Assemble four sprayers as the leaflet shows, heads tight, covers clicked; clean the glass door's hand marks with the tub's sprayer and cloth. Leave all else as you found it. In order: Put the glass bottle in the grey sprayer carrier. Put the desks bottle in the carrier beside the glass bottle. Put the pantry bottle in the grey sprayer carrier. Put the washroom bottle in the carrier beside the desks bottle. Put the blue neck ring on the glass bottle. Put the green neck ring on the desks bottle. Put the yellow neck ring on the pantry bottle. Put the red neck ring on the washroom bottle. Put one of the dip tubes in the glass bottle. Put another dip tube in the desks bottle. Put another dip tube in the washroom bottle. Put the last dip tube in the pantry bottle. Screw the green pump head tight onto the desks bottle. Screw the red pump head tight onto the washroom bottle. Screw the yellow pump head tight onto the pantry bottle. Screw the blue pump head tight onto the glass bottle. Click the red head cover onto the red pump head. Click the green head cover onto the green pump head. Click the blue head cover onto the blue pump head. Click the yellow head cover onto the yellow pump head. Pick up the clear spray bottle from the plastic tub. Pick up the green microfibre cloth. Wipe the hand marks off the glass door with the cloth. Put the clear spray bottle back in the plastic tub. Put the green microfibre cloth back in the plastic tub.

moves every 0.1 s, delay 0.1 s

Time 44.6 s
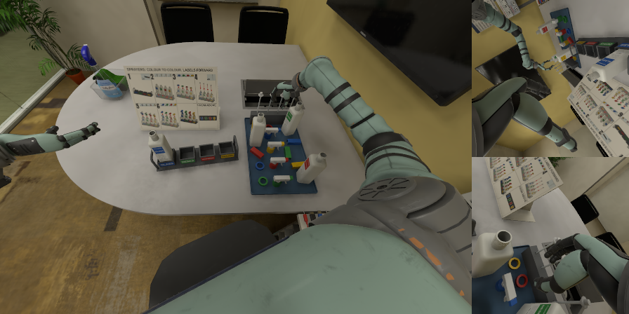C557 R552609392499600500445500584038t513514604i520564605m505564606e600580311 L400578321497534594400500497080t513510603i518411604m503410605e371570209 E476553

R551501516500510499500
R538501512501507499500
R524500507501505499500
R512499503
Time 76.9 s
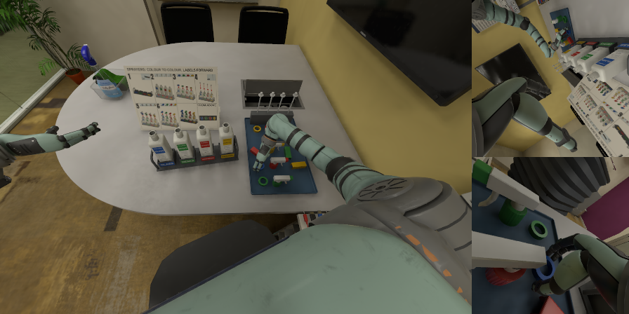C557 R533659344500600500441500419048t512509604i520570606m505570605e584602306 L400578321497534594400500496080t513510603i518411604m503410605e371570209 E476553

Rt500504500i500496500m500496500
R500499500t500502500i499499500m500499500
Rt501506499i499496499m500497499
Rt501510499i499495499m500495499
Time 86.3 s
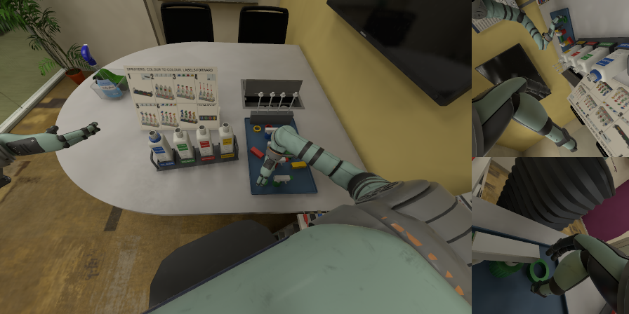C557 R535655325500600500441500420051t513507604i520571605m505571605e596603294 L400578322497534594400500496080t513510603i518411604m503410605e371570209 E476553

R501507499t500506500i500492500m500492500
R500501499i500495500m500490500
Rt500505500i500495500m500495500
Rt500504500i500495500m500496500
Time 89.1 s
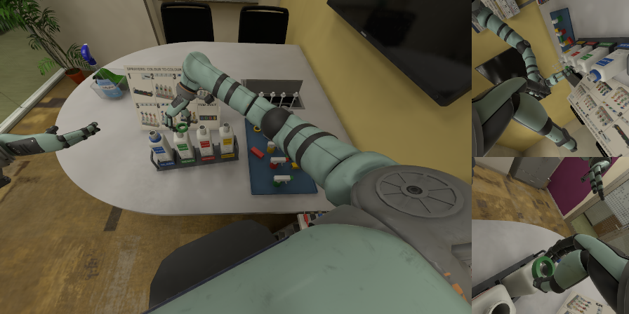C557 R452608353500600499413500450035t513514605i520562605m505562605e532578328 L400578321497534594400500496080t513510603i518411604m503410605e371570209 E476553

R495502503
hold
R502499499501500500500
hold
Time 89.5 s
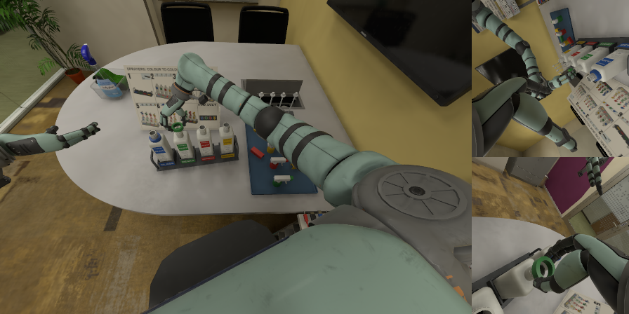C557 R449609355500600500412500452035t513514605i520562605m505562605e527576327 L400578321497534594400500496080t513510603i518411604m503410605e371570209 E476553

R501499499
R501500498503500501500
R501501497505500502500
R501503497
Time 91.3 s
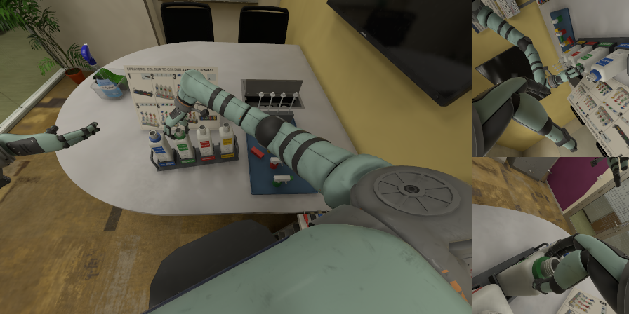C557 R449619354499600505412502452040t513511605i520563605m506564605e528582325 L400578321497534594400500496080t513510603i518411604m503410605e371570209 E476553

Ri500509500
Rt500499500i500505501m500503500
Ri500500501
Ri500498500
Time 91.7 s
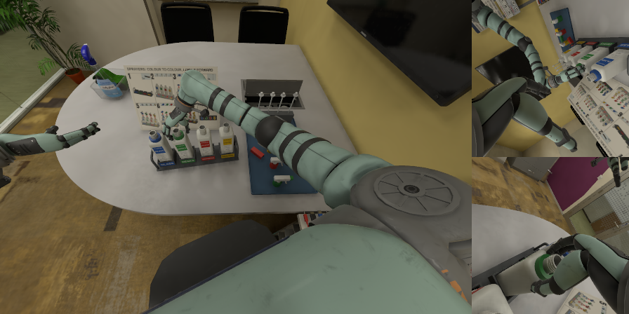C557 R449619354499600505412502452052t513507605i520574605m506571605e528582325 L400578321497534594400500496080t513510603i518411604m503410605e371570209 E476553

Rm500501500
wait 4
R502498499
hold
hold
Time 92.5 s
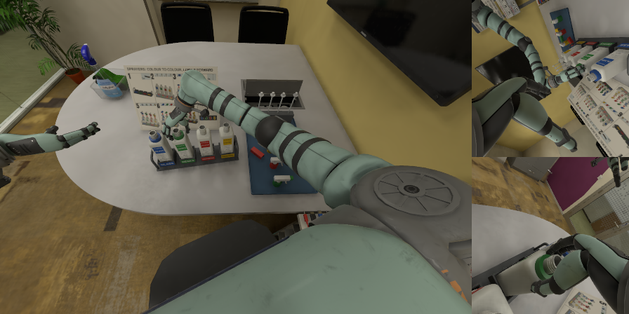C557 R449619354499600505412502452051t513507605i520571605m506572605e528582325 L400578321497534594400500496080t513510603i518411604m503410605e371570209 E476553

Rm500499500
R502497499
R502489499
R502480501
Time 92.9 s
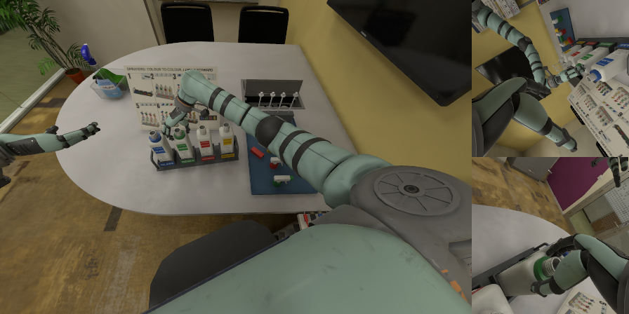C557 R449619354499600505412502452051t513507605i520571605m506571605e529582325 L400578321497534594400500496080t513510603i518411604m503410605e371570209 E476553

R507473507500502500500
R514470515501505500500
R524478527501509501500
R533489536501512501500
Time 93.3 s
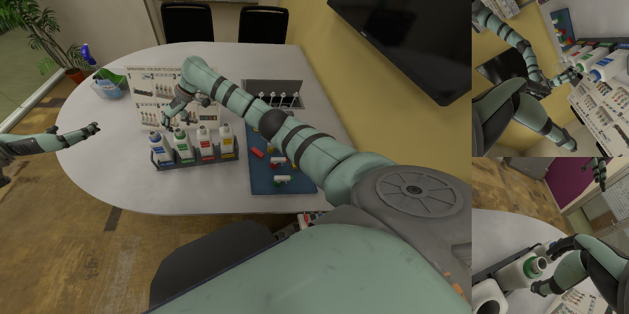C557 R452609358499600506411502455051t513507605i520571605m506571605e531578328 L400578321497534594400500496080t513510603i518411604m503410605e371570209 E476553

R539500538502513500500
R541509536502514500500
R544518529502515500500
R546525522502514500500
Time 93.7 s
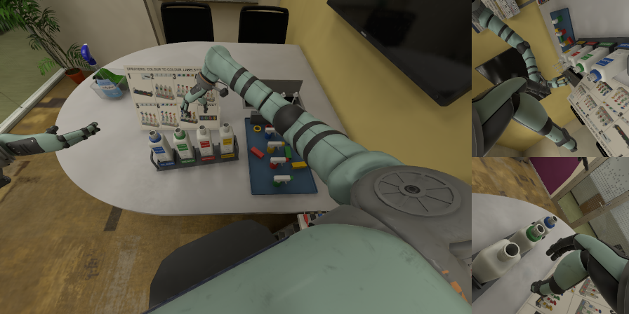C557 R468608374500600508403502474051t513507605i520571605m506571605e542577331 L400578321497534594400500497080t513510603i518411604m503410605e371570209 E476553

R548529519502514500500
R548530518502515500500
R548530518503515501500
R548530518503514500500
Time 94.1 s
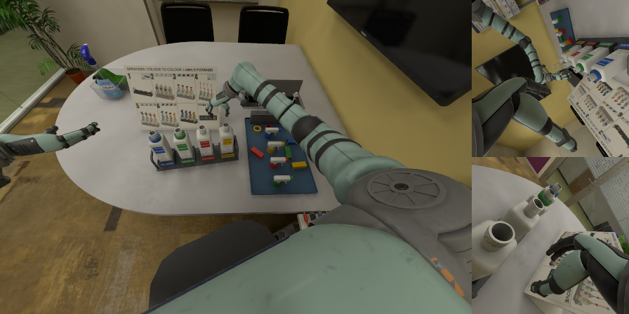C557 R488621384502599511400502496051t513507605i520571605m506571605e557585328 L400578321497534594400500497080t513510603i518411604m503410605e371570209 E476553

R548530518502514500500
R548530518502514500500
R547531518502514500500
R547530518502515500500
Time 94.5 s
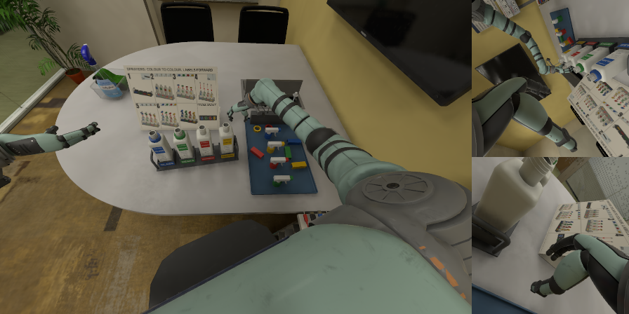C557 R510635393504599513402501518051t513507605i520571605m506571605e568591322 L400578321497534594400500497080t513510603i518411604m503410605e371570209 E476553

R545529516503514500500
R541526515503512500500
R531519511502510500500
R519512507501507499500
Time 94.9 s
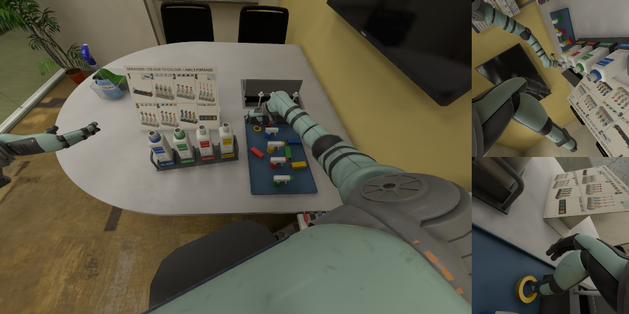C557 R527648400506599515407500536051t513507605i520571605m506571605e572593319 L400578321497534594400500496080t513510603i518411604m503410605e371570209 E476553

R509505503
hold
hold
hold
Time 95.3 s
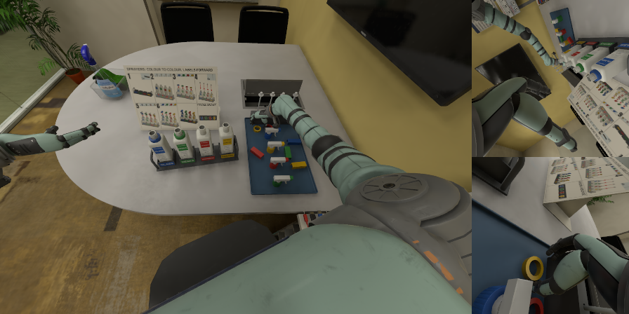C557 R535653403508599515410500544051t513507605i520571605m506571605e572593319 L400578321497534594400500496080t513510603i518411604m503410605e371570209 E476553

hold
hold
R499498499
hold
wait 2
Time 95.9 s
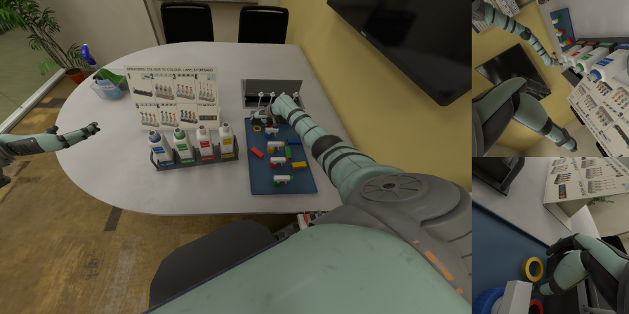C557 R535653403508598515410500544051t513507605i520571605m506571605e572593319 L400578321497534594400500496080t513510603i518411604m503410605e371570209 E476553

R500504499
R500511498
R500513498
R501512498t500502500i500497500m500497500
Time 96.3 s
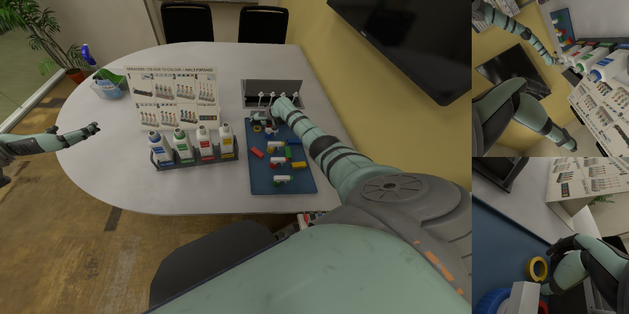C557 R534656403508599515410500544051t513507605i520571605m506571605e570594320 L400578321497534594400500496080t513510603i518411604m503410605e371570209 E476553

R501506498t500508500i500494500m500492500
Rt500510500m500495500
Rt500504500i500495500m500495500
Rt500504500i500495500m500495500
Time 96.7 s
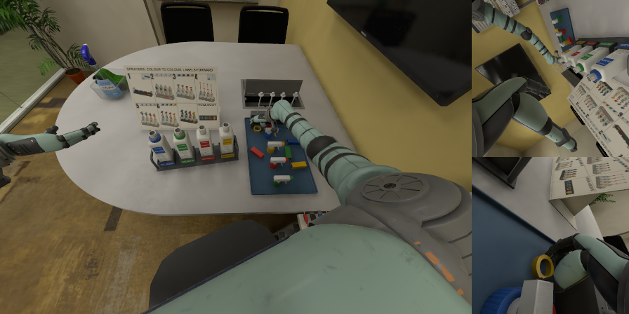C557 R535659402508598515410500544041t513513605i520566605m506565605e568595320 L400578321497534594400500496080t513510603i518411604m503410605e371570209 E476553

R500499499t500500499i500500501m500499500
Rt500505499i500499500m500499499
Rt501510499i500498500m500498499
R500497498t501512498i499496499m500496499
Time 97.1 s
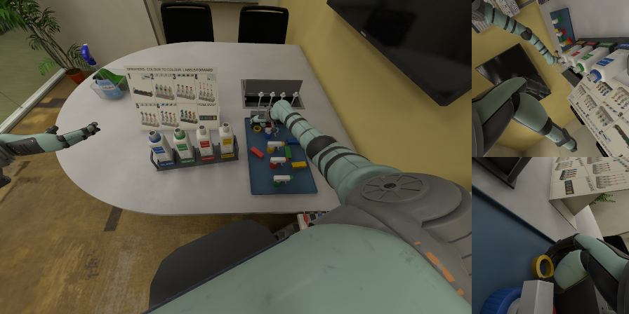C557 R534659402508598515410500544037t513514604i520565606m506564605e568594320 L400578321497534594400500496080t513510603i518411604m503410605e371570209 E476553

R499490496
R497481492t501511498i499493499m500494499
R491470484t500510498
R485460475500500501500
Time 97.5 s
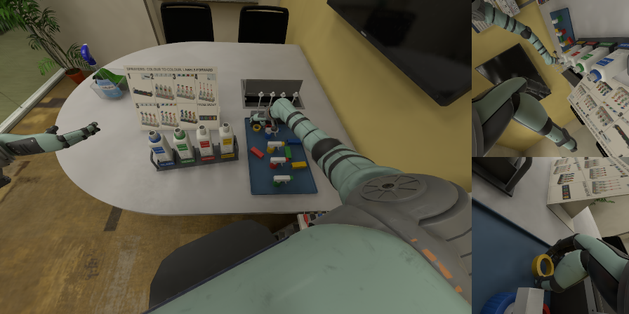C557 R533653400508598515410501544035t513517604i520565605m506564605e572595318 L400578321497534594400500497080t513510603i518411604m503410605e371570209 E476553

R481455469e525500488
R479454466
R478454465
R478454465
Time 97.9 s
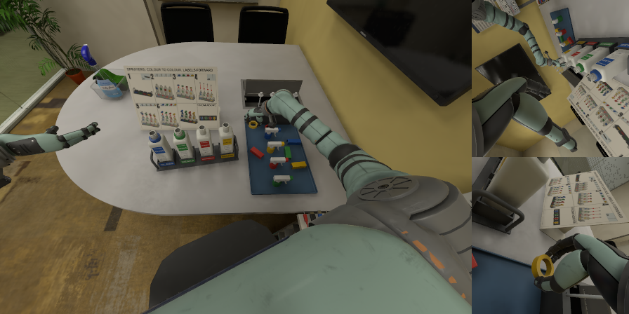C557 R524634387508598516410500544035t512516604i520564605m506563605e584595313 L400578321497534594400500497080t513510603i518411604m503410605e371570209 E476553

R478453465
R477454465
R473459468
R468467473e485492515
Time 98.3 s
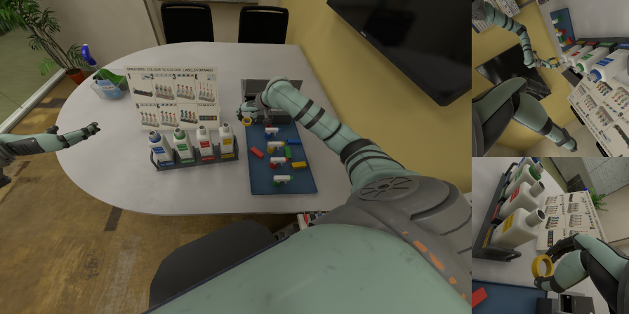C557 R515617373508598516410500544035t512516604i520564605m506563605e590590314 L400578321497534594400500497080t513510603i518411604m503410605e371570209 E476553

R461480480e474499516
R458492486e468503515
R468499492
R482501495
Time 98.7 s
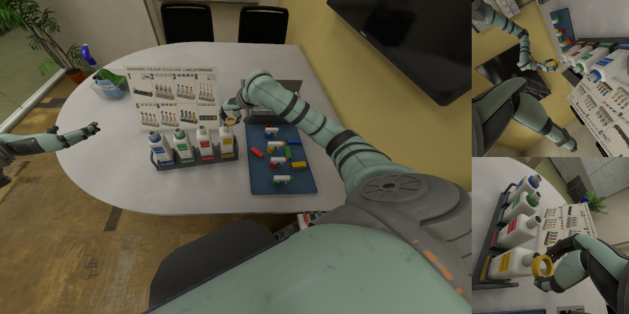C557 R497608364508598516410500544035t512516604i520564605m506563605e580588320 L400578321497534594400500496080t513510603i518411604m503410605e371570209 E476553

R493501497
R499499499
hold
hold
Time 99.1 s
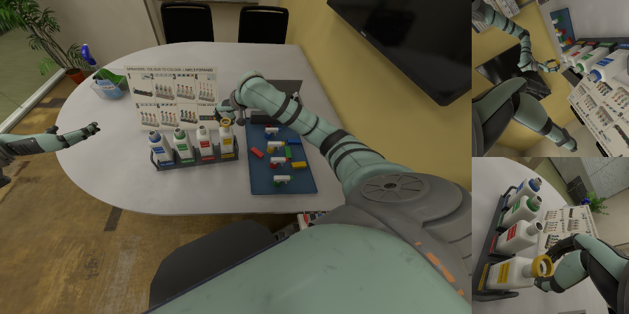C557 R494609363508598516410500544035t512516604i520564605m506563605e576589321 L400578321497534594400500496080t513510603i518411604m503410605e371570209 E476553

hold
Rt502511498
hold
R502499499
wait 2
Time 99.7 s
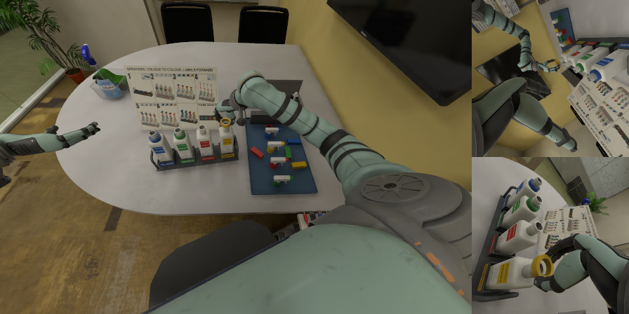C557 R494609363507599515410500544035t513516604i520564605m506563605e576589321 L400578321497534594400500496080t513510603i518411604m503410605e371570209 E476553

hold
R501501500
R501504500
R501508500
R502512500
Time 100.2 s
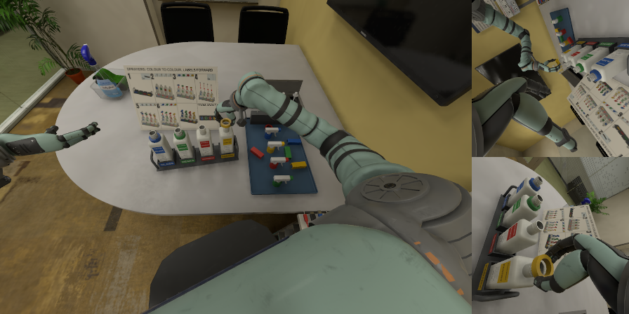C557 R494610363507599516410500544035t513516604i520564605m506563605e576590321 L400578321497534594400500496080t513510603i518411604m503410605e371570209 E476553

R501515499
R501515499
R501512499
R501507499t500508499i500496499m500496499
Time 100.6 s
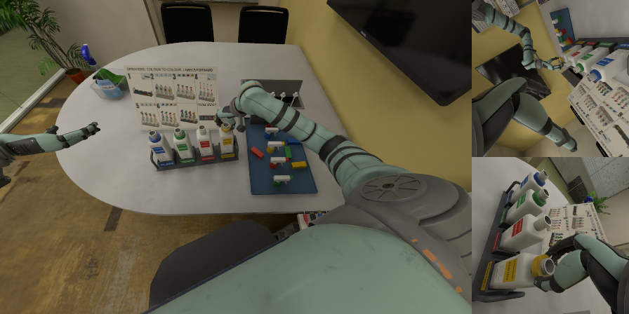C557 R494617363507599515410500544035t513516604i520564605m506563605e576593318 L400578321497534594400500496080t513510603i518411604m503410605e371570209 E476553

Rt500503500i500499500m500499500
Rt500499500i500501500m500501500
R501499499t500499500i500501500
Rt500498500i500502500m500502500
Rt500498500i500503500m500503500
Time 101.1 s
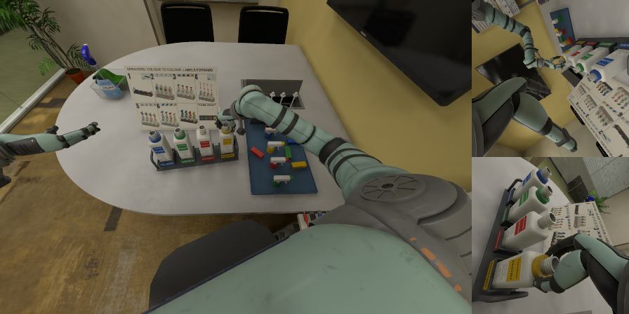C557 R494619363507599516410500544039t513514604i520566605m506565605e576594318 L400578321497534594400500496080t513510603i518411604m503410605e371570209 E476553

Rt500494500i500506500m500506500
Ri500504500
Rm500504500
hold
hold
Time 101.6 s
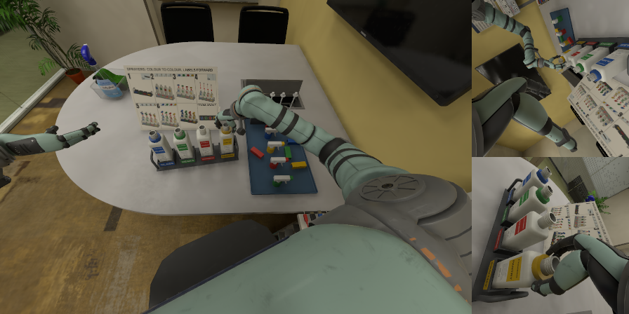C557 R494619363507599516410500544050t513508604i520571605m506571605e576594317 L400578321497534594400500496080t513510603i518411604m503410605e371570209 E476553

Rt500499500
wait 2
R502491500
R504484502501500500500
R513487509
R524494516502500499500
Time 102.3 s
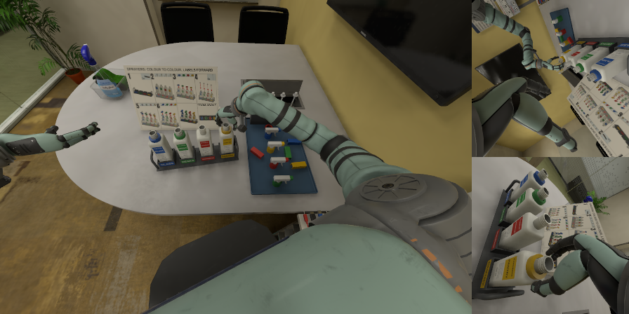C557 R496615364508598516410500544051t513508604i520571605m506571605e577592319 L400578321497534594400500496080t513510603i518411604m503410605e371570209 E476553

R535509524503500499500e516501491
R542523530503500499500
R546529532504500498500
R546531533504500498500
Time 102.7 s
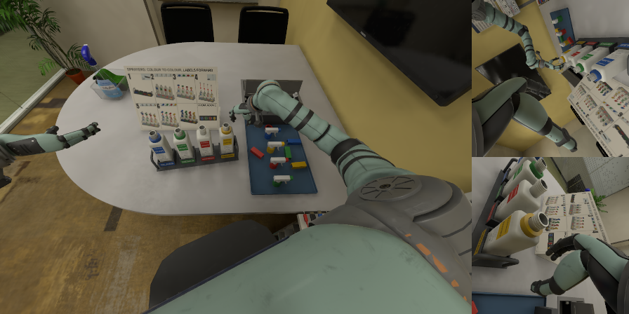C557 R511622376509598520410499544051t513508604i520571605m506571605e584592315 L400578321497534594400500497080t513510603i518411604m503410605e371570209 E476553

R546531533504500498500
R546530533504501498500
R546530532505501498500
R545531532505500497500
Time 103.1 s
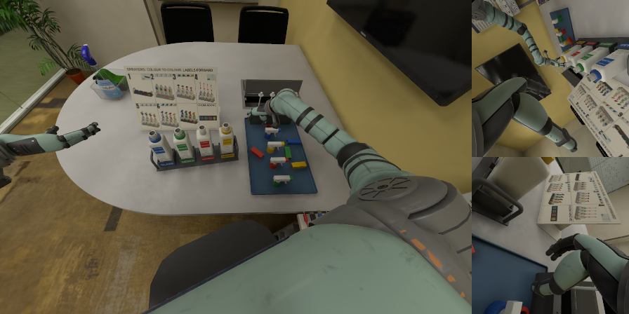C557 R532636392512596525410500544051t513508604i520571605m506571605e589592312 L400578321497534594400500496080t513510603i518411604m503410605e371570209 E476553

R541530529504500498500
R535529524503500498500
R523523516503500498500
R512515508
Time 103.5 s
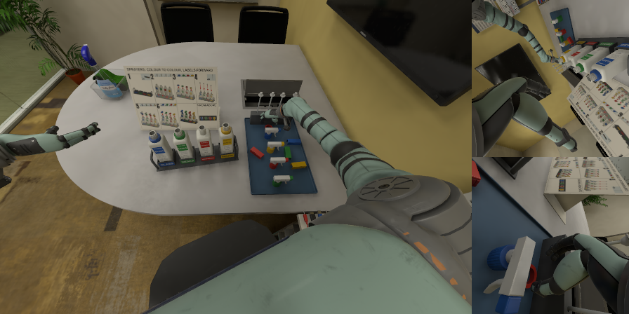C557 R549650404514595529410500544051t513508604i520571605m506571605e584593314 L400578321497534594400500496080t513510603i518411604m503410605e371570209 E476553

R504507503
hold
hold
hold
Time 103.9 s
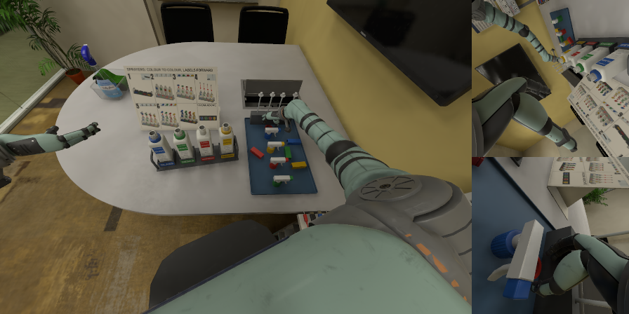C557 R551653406515594531410500544051t513508604i520571605m506571605e581594315 L400578321497534594400500496080t513510603i518411604m503410605e371570209 E476553

hold
hold
R499498499
hold
hold
